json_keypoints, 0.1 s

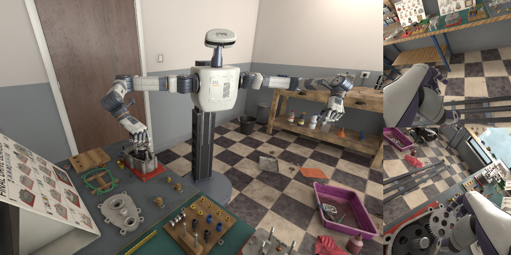R 368 -531 969, 1 0 -100, 66 75 1, 41, tips 14 9 124, 15 84 125, 6 45 63, -10 43 56, -22 42 51. L 533 380 1025, -19 -24 -95, -77 64 -1, 41, tips 15 -8 124, 15 -85 126, 7 -44 74, -10 -40 66, -22 -39 60. Base. Camera 1119 -567 1379, -85 32 -41, 35 94 1
{"right": {"points": [366.9, -531.2, 1089.1, 348.2, -553.4, 968.8, 388.3, -507.7, 969.5], "thumb": [14.5, 8.7, 124.4], "index": [15.1, 84.2, 125.4], "middle": [6.2, 44.9, 62.7], "ring": [-10.1, 43.4, 55.8], "little": [-21.8, 41.8, 50.7]}, "left": {"points": [555.9, 408.7, 1138.8, 509.4, 399.4, 1024.4, 556.3, 360.2, 1024.8], "thumb": [15.3, -8.3, 124.5], "index": [14.8, -85.3, 125.7], "middle": [6.6, -43.6, 74.4], "ring": [-9.9, -39.8, 65.8], "little": [-21.5, -38.8, 59.8]}, "base": [0.0, 0.0, 0.000]}

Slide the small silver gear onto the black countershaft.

{"right": {"points": [368.1, -532.2, 1089.5, 353.6, -548.0, 969.3, 383.9, -513.5, 969.8], "thumb": [14.8, 24.6, 123.5], "index": [16.2, 68.5, 124.3], "middle": [6.2, 44.9, 62.6], "ring": [-10.2, 43.6, 55.6], "little": [-21.3, 41.4, 51.0]}, "left": {"points": [555.8, 408.8, 1138.9, 509.2, 399.5, 1024.5, 556.2, 360.2, 1025.0], "thumb": [15.3, -8.6, 124.5], "index": [14.8, -85.1, 125.7], "middle": [6.6, -43.6, 74.5], "ring": [-9.9, -39.8, 65.7], "little": [-21.3, -38.8, 59.9]}, "base": [-0.1, 0.0, 0.000]}
